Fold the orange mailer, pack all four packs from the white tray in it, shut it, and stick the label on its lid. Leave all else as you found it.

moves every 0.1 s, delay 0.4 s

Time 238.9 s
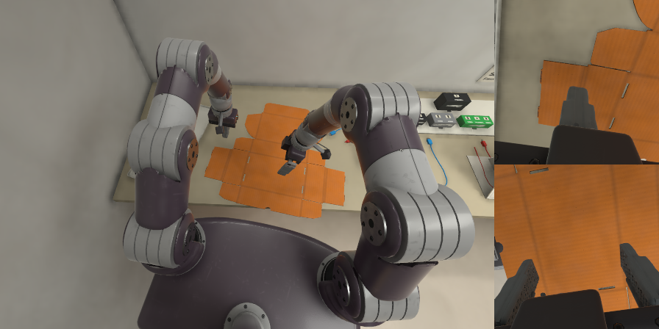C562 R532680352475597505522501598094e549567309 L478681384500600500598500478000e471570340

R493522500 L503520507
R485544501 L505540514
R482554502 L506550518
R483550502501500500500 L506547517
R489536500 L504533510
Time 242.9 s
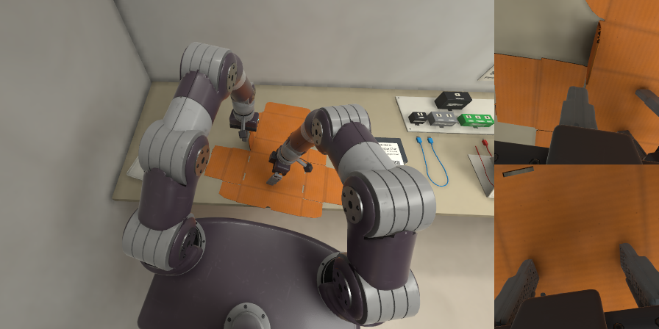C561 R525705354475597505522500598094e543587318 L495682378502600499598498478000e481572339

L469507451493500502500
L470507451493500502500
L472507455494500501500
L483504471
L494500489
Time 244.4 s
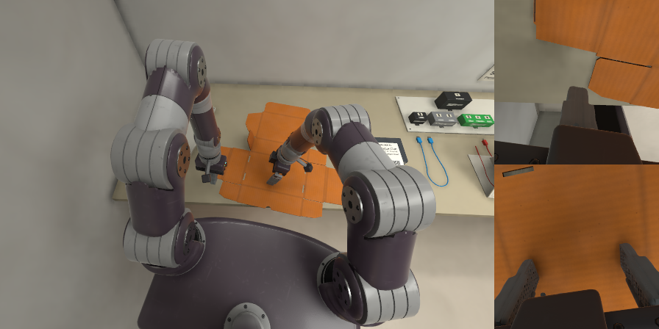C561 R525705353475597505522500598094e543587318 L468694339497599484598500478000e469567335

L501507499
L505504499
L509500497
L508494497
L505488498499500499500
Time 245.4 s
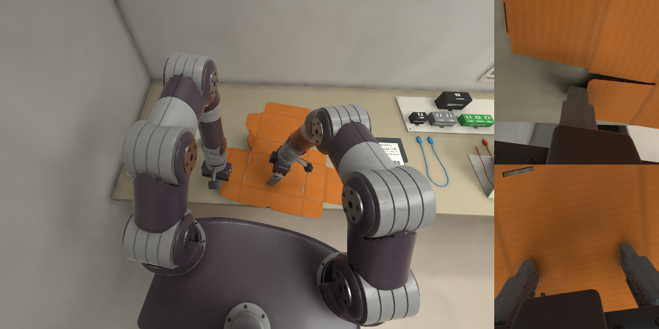C561 R525705353475597505522500598094e543587318 L472701339497599484597499478000e472577339

L525483494496497481500
L528486494496497483500
L529492493497498486500
L530501493
L530509493500500500500
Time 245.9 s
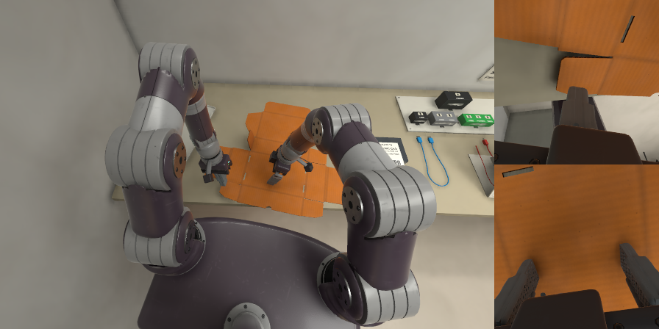C561 R525704353475597505522500598094e543587318 L479690337522595479595474483000e466568334

L527517493502501508500
L523523493503502513500
L518525494503502513500
L512520497503502511500
L499496501503502509500
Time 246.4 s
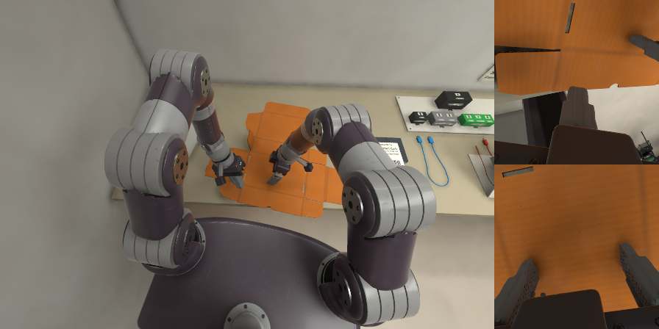C561 R525704353475597505522500598094e543587318 L495690334534591477591462485000e470570332

L486470504502501508500
L477457505503501511500
L472457507503502513500
L465469518503502510500
L459483529503501506500
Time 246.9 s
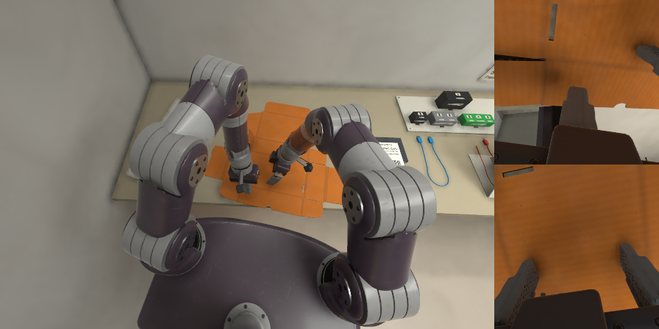C561 R524704353475597505522500598094e543587318 L500695332514597481596482480000e486574332

L456489535502501504500
L456492535502501503500
L456500535503500502500
L456507535504500501500
L457510535504500501500
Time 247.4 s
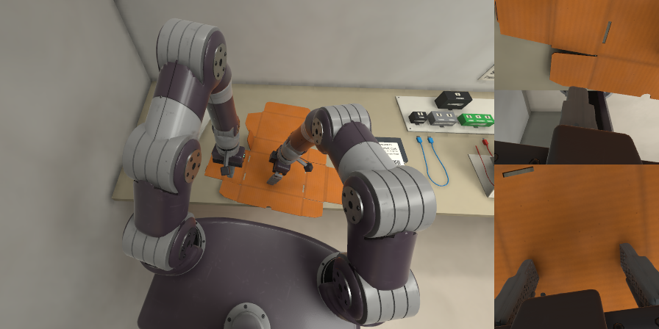C561 R525704354475597505522500598094e543587318 L482679342500599486598497478000e478557329

L460510533503500501500
L474507521
hold
hold
hold
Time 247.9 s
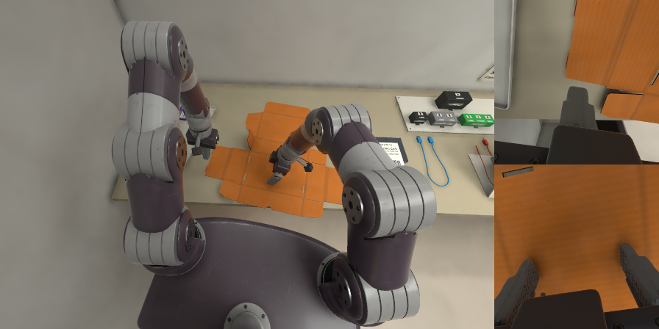C561 R525704353475597505522500598094e543587317 L460681360499600491598499478000e462560336

L500515511502500500500
L501532521504500499500
L501542516
L500543505
L500532499
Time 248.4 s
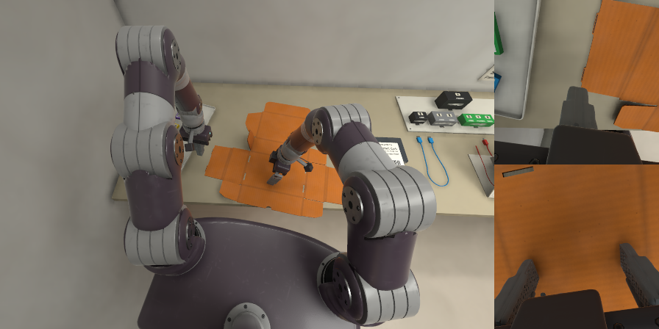C561 R525704354475597505522500598094e543587318 L455683365498600492597500478000e458563338

L500518499
R499506499 L500510500
L501507499
L506504498
L510500498
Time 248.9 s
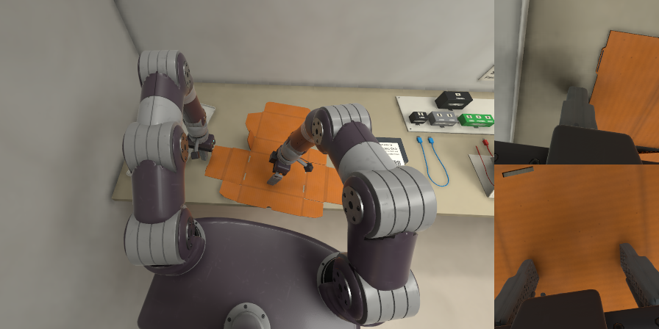C561 R525704353475597505522500598094e543587317 L455702370499600495597500478000e457580346

L509495497
L505489499
L504485499500500499500
L506483498499499497500
L508482498498499494500
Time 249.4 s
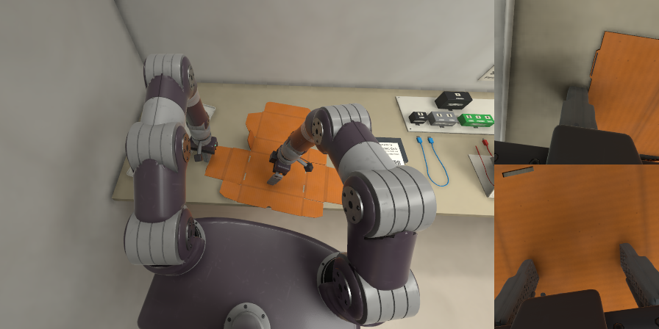C561 R525704353475597505522500598094e543587318 L458704370499600495597500478000e459582347

L512481497497499490500
L517480495497499485500
L522481494496499482500
L526485493496500482500
L529490493496500484500
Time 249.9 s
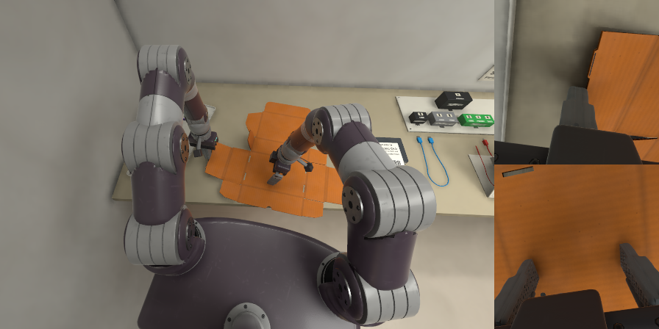C561 R525704353475597505522500598094e543587318 L460696369504600494598495479000e459576345

L528500493497500490500
L523510494499500497500
L514518496500500503500
L503519500501500507500
L498522500502500507500
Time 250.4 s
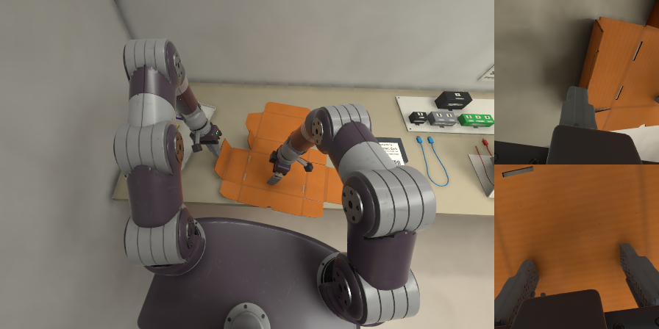C561 R525704354475597505522500598094e544587318 L472687367531594489593467481000e456572343

L497522499502500505500
L501506498
L508486498
L515475496499500498500
L520473495499500496500
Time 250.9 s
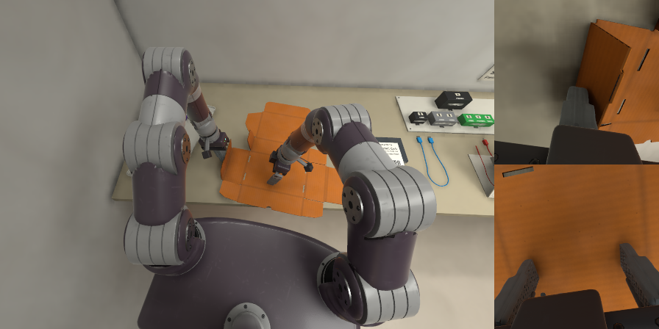C561 R525704353475597505522500598094e543587318 L475697366524597490595475480000e461577345

L526476494499500494500
L530479493498500493500
L534485492498500492500
L537492492498500491500
L536500492498500492500
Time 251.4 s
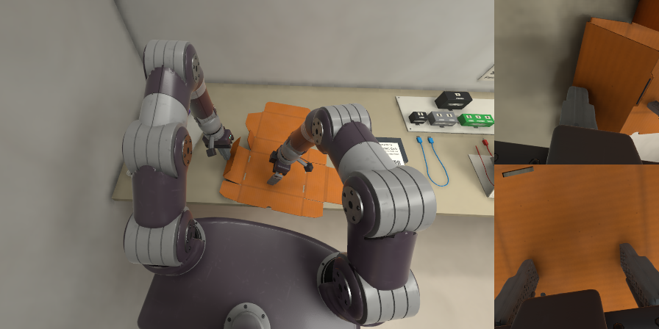C561 R525704353475597505522500598094e543587318 L481689364526596490594473480000e464572343

L530506493499500495500
L504507499500500501500
L475505506501500506500
L459504509501501509500
L457504510502501511500
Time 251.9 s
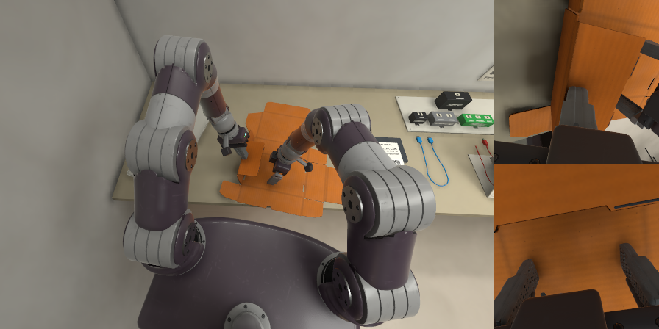C561 R525704354475597505522500598094e543587318 L499683361538592487590460482000e471568340

L457505510503501513500
L459503510503500513500
L470487507502500508500
L484470503
L493474501
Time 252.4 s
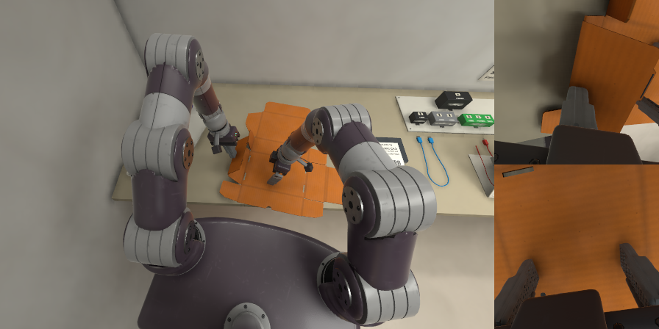C561 R525704353475597505522500598094e543587318 L484685364525596489594473480000e467568340

L498489500500500501500
hold
hold
hold
hold
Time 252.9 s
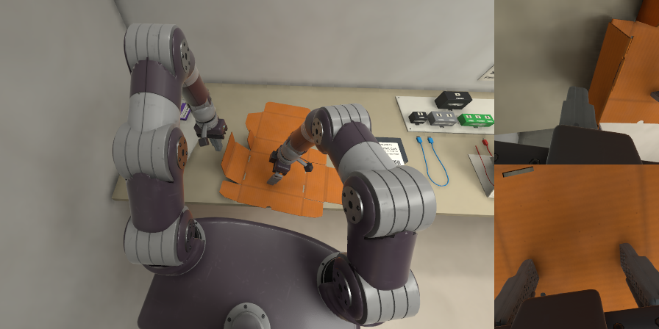C561 R525704354475597505522500598094e543587318 L473677366516598491596482479000e462561337

R502493497501500500460 L504480498500502500540
R506479496501500500460 L510464497501505500540
R514464495501501500460 L518470494503513499540
R522458492500500500460 L523487492505522498540
R527456492500500500460 L525497493506526498540
R529458494499501500486 L526499493506527498524
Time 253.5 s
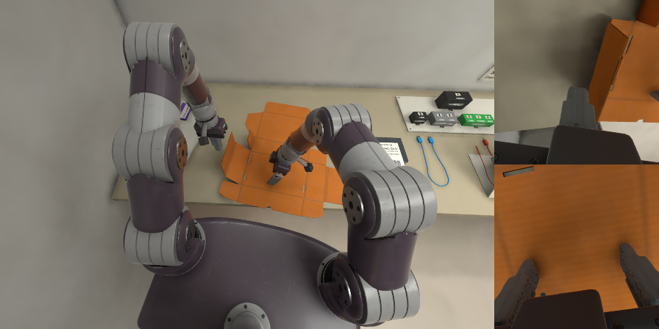C562 R525704352475597505522500598081e544586316 L473674366516598491596483478001e463559334

R529471497498509498500 L525499494506527498500
R528486500496518495500 L525499493506527497500
R527495502495523494500e504496501 L525500493506527497500e514498499
R526498503495526494500 L525501493506527497500
R527499503495527493500 L526504493505526496500
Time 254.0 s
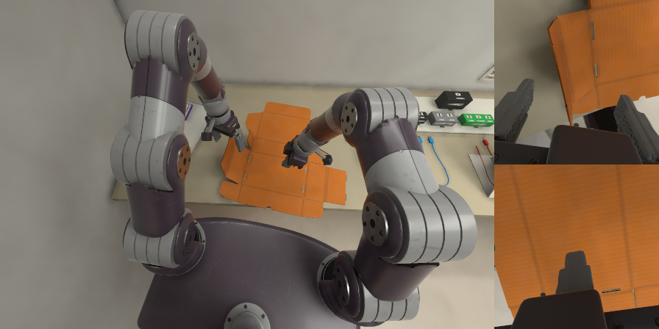C562 R536683350475597507523499597000e551568308 L485667363515599494580484443094e469553328

R527500503494527493500 L528508493505526495500
R527500502494526493500 L528508493505527495500
R527500502495526493500 L528508493505527495500
R527499503496527494500 L528508493505526495500
R528500504497527495500 L527510492505525495500
